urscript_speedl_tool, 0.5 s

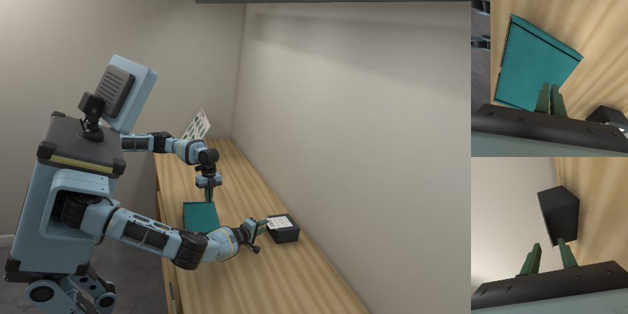R 213 825 1132, 72 9 69, -9 99 -3, 34. L -42 776 1220, 8 98 -15, 89 0 45, 5. Base. Camera 1754, 4 41 91, 99 -10 0

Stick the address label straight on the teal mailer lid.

speedl(in_tool([-0.002, -0.002, 0.039, 0.00, 0.00, 0.00]), a=5) # right
rq_move(208) # right
speedl(in_tool([0.000, 0.000, 0.000, 0.02, 0.01, 0.00]), a=5) # left
rq_move(237) # left
set_base([0.000, 0.000, 0.000])
